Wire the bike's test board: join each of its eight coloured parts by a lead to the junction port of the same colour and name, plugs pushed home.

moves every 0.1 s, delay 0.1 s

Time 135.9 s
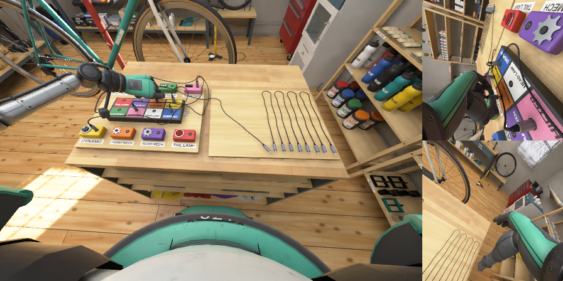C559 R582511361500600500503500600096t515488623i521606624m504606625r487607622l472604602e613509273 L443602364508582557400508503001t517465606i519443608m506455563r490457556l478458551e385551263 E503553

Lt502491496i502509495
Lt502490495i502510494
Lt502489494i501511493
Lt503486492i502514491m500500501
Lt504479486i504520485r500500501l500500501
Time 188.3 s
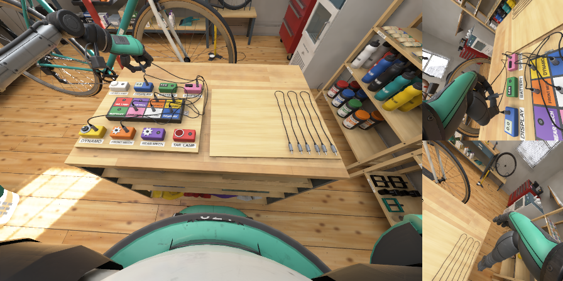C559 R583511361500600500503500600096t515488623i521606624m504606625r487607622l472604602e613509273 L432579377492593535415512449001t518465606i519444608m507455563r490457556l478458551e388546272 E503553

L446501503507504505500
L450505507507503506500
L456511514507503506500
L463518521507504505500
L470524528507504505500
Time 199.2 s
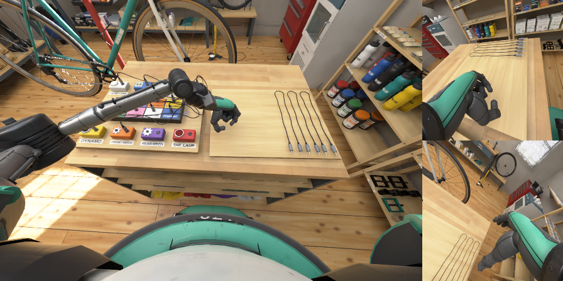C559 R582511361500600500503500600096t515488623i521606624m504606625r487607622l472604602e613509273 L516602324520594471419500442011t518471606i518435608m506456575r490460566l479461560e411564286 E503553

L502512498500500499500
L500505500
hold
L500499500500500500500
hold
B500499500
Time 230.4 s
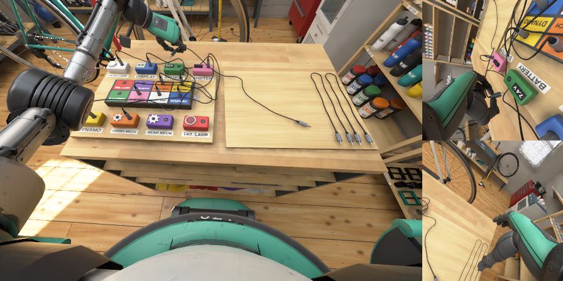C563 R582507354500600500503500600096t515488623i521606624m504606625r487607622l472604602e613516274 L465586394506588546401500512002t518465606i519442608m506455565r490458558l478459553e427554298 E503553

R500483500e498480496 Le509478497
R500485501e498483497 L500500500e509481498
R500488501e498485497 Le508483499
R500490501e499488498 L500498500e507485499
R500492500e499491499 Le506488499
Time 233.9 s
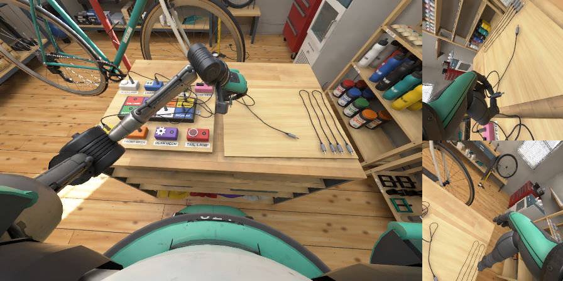C560 R583511360500600500503500600096t515488623i521606624m504606625r487607622l472604602e612516277 L518593348489593534405500468001t518465606i519443608m506455564r490457557l479459552e432577287 E503553

L515520478498497499500
L515520479499497500500
L515520480499497500500
L514520481498498499500
L510519485499498499500
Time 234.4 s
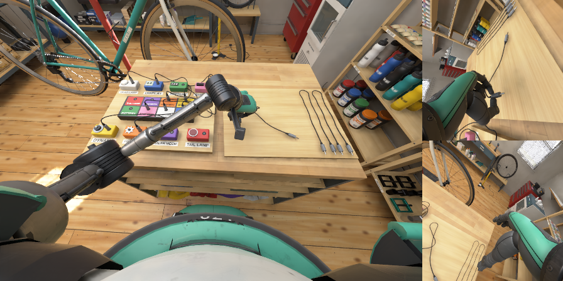C560 R583511360500600500503500600096t515488623i521606624m504606625r487607622l472604602e612516277 L527604337488594531407500462001t518465606i519443608m506455564r490457557l479459552e437584282 E503553

L506517491
L503514496
L500513499
L499510500
L500508500
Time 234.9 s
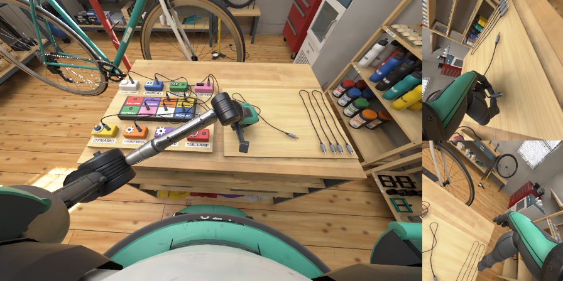C560 R583511360500600501503499600096t515488623i521606624m504606625r487607622l472604602e612516277 L529613333488594530408501461001t518465606i519443608m506455564r490457557l479459552e438587278 E503553

L500505499
L500503499
hold
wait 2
Lt500498499i500502499
Lt500500499i500501500
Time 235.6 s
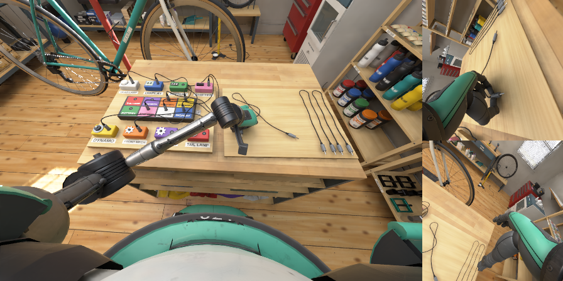C560 R583511360500600500503500600096t515488623i521606624m504606625r487607622l472604602e612516277 L529615333488594530408501461001t518465606i519443608m506455564r490457557l479459552e437588277 E503553

Lt500501500i500499500
Lt500502500i500498500
Lt500503501i500497500
Lt500503500i500497499
Lt500503500i499495499m500501504r500500502l500501502
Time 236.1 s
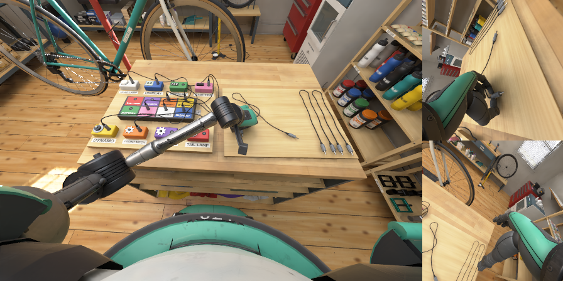C560 R583511360500600501503499600096t515488623i521606624m504606625r487607622l472604602e612516277 L529615333488594530408501461005t518467607i519440609m506455564r490457557l479459552e437588277 E503553

Lm500501507r500503504
Lm500501507r500503504l501503503
Lm500500506r500500502l501502503
Lr500500502l501502503
Lr500501503l500500502
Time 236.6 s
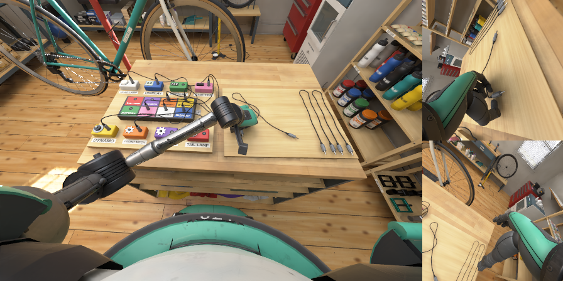C560 R583511360500600501503500600096t515488623i521606624m504606625r487607622l472604602e612516277 L529615333488594530408501461010t518470607i518435608m507457572r490460561l479461555e437588277 E503553

L500499500m500500501l500500502
L500497500r500500502
L500493500r500500502l500500501
L500490500499500500500l500500501
L500489501497501500500r500500501l500499501
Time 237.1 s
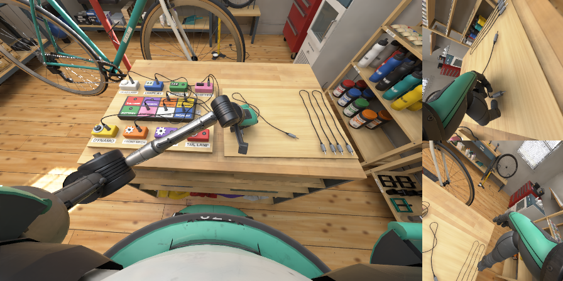C560 R583511360500600501503499600096t515488623i521606624m504606625r487607622l472604602e612516277 L529614333488594530408501461010t518471607i518435608m507457574r490460565l479462558e438587277 E503553

L500490502495502499500
L499492503491503498500
L499495504487505498500
L499497505484506497500
L500497506483507497500
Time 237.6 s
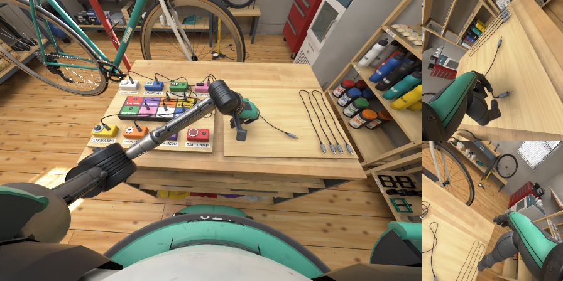C560 R583511360500600501503499600096t515488623i521606624m504606625r487607622l472604602e612516277 L529609334491598518406498466010t518471607i518435608m507457574r490460566l479461559e439585281 E503553

L500498506483507497500
L499498506483507496500
L499499505483507496500
L499499505483506497500
L500499505483506497500
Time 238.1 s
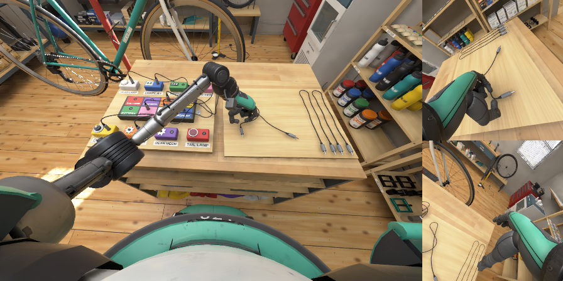C560 R583511360500600501503499600096t515488623i521606624m504606625r487607622l472604602e612516277 L529608336499599486402497480010t518471607i518435608m507457574r490460566l479461559e445580286 E503553

L500500506483506497500
L500500506484506497500
L500500505485506498500
L500499504488505498500
L500499502492503498500
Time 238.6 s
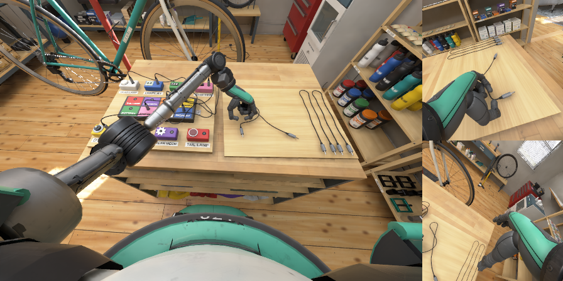C560 R583511360500600501503499600096t515488623i521606624m504606625r487607622l472604602e612516277 L529608337502590457400498493010t518471607i518435608m507457574r490460566l479461559e455572292 E503553

L499500501496501499500e503492504
L499500500
hold
hold
hold
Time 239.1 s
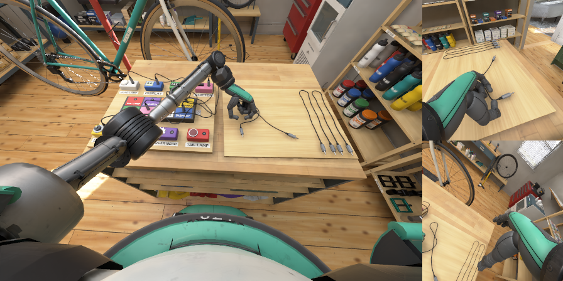C560 R583511360500600501503499600096t515488623i521606624m504606625r487607622l472604602e612516277 L529607337502586450400500496010t518471607i518435608m507457574r490460566l479461559e458568294 E503553

hold
L500502495
L501505490500499500500
L502507485500498500500
L502508482500497500500
L501509483500497500500
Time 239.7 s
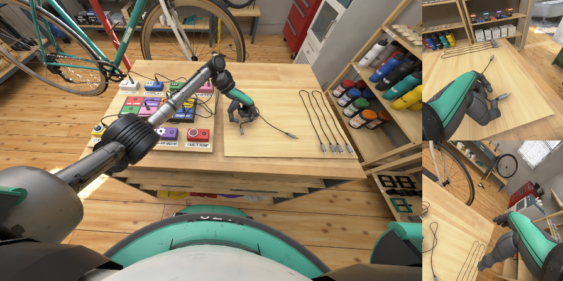C560 R583511360500600500503500600096t515488623i521606624m504606625r487607622l472604602e612516277 L530609334503586450400500494010t518471607i518435608m507457574r490460566l479461559e456573292 E503553

L501509488
L501509493
L500509496
L500508499
L500506500
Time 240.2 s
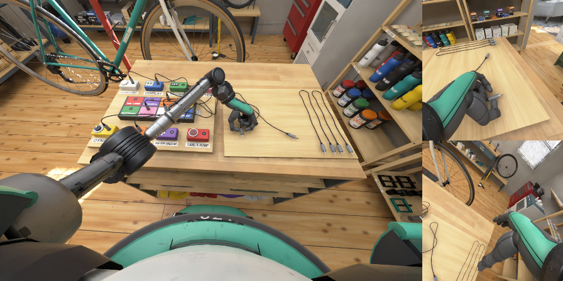C560 R583511360500600500503500600096t515488623i521606624m504606625r487607622l472604602e612516277 L530615328504586450400500491010t518471607i518435608m507457574r490460566l479461559e452578288 E503553

L500504500
L500503500r500499500
hold
L500503499
Lt499500500r499500501
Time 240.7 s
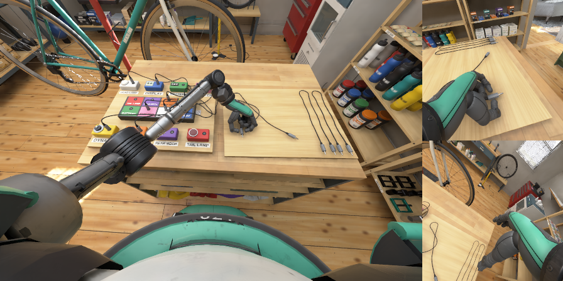C559 R583511360500600501503499600096t515488623i521606624m504606625r487607622l472604602e612516277 L531616329505587450400500491010t518470606i518435607m507457574r490460566l479461559e453578288 E503553

L499503499500500501500i499500501
hold
Lt499501501
Lt499495501i500504501
Lt500495500
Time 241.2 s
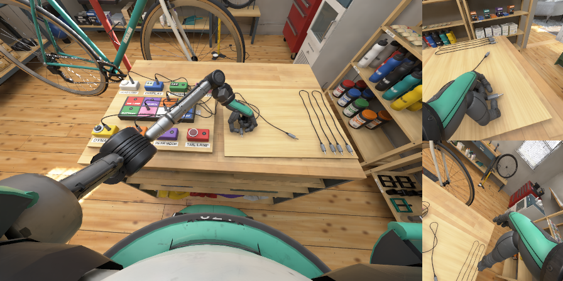C560 R583511360500600501503499600096t515488623i521606624m504606625r487607622l472604602e612516277 L531616328504587451400500491010t518470606i518435607m507457574r490460566l478461559e453579288 E503553

L499504500i501505500
Li501505500
hold
Lt499499501i500504501
Lt499500500i500501500r501500499
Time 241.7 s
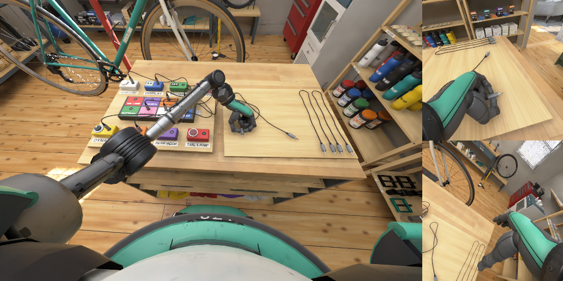C560 R583511360500600501503499600096t515488623i521606624m504606625r487607622l472604602e612516277 L531616329504587451400500491002t518466606i519442607m507457574r489460566l478461559e453578288 E503553

Lt499497498i500504498m500500498r501500497l501500498
Lt500495497i501505497m500500497
Lt500495498m500500497r500500497l501500497
Lm500500497r500500497
Lm500500497l500500498
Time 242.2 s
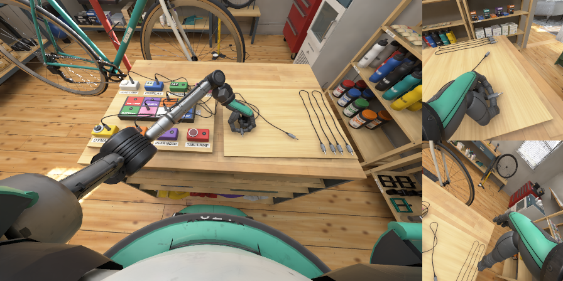C560 R583511360500600501503499600096t515488623i521606624m504606625r487607622l472604602e612516277 L531616328504587451400500491000t518465605i519443606m507456571r490460563l479461557e453578288 E503553

Lm500500497r500500497l500500498
hold
Lm500500497r500500497l500499498
hold
Lm500500497l500500498
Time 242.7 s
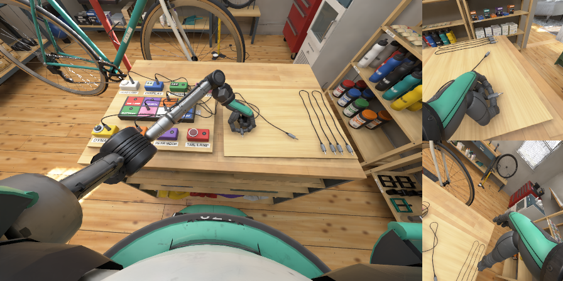C560 R583511360500600501503499600096t515488623i521606624m504606625r487607622l472604602e612516277 L531616328504587450400500491000t518465605i519443606m507456566r491460559l479460554e453578288 E503553

Lt500497499i500502499m499500500l501500500
Lt499502501i499497501m500500505r500500502l500500502
Lt499505501i498493501m500500506r500500506l500501505
Lt499506502i499492502m500500505
Lt499506502i499493502l500500503
Li499494502m500500502r499500502l500500502
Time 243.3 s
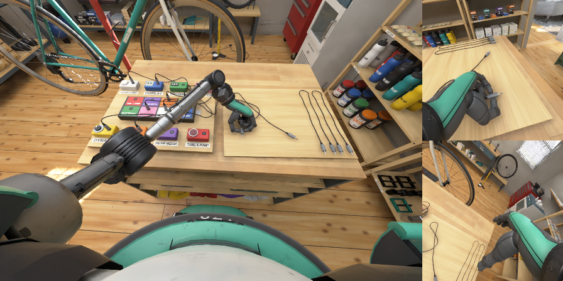C560 R583511360500600501503499600096t515488623i521606624m504606625r487607622l472604602e612516277 L531616328504587450400500491006t518468605i518438607m506457571r491460564l479461557e453578288 E503553

Lt499504502i499495502m500500502r499500502l500500502
Li499495502m500500502
L499502499m500500502
L499500499i499496502
L500496500t499501500i499500500
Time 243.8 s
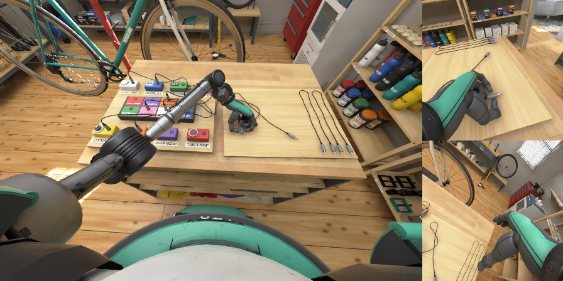C560 R583511360500600501503499600096t515488623i521606624m504606625r487607622l472604602e612516277 L531616328504587450400500491011t518471607i518434608m506457574r490460566l478461560e453578288 E503553

L500491501t500496499i501504499m500500498r500499498l501500499
L500487505t500493497i501507497m500500497r500500497l501500497
L499487510m500500497
L498489515t500502501i500498501m500500502r500500502l500500501
L498491519500499500500m500500502r500500502l500500502
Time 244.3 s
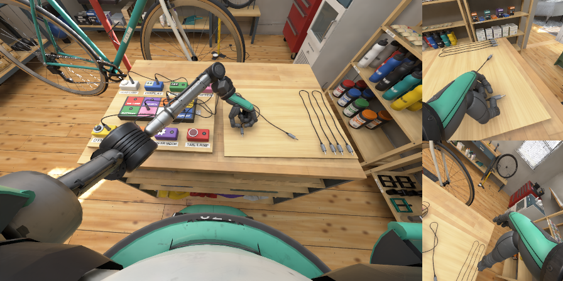C560 R583511360500600501503499600096t515488623i521606624m504606625r487607622l472604602e612516277 L530611331504587450400499491003t518466605i518439606m506457571r490460563l479461557e453576290 E503553

L498494516i499497502m500500502
L499496510t500502500m500500501r500500501
L499498505
hold
hold
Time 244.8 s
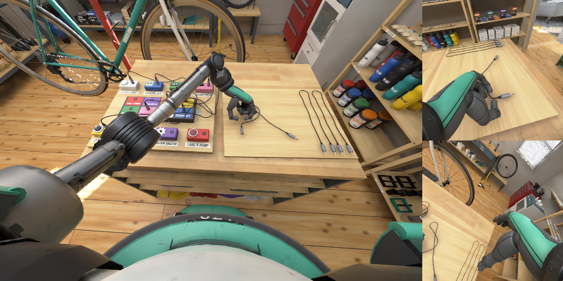C560 R583511360500600501503499600096t515488623i521606624m504606625r487607622l472604602e612516277 L529608337504587450400500491010t518471606i517435608m506457574r490460566l479461559e456571293 E503553

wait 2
L502502494499502499500
L503504487499504499500
L504507482500506500500
L504509481501506500500
L502510486500504500500
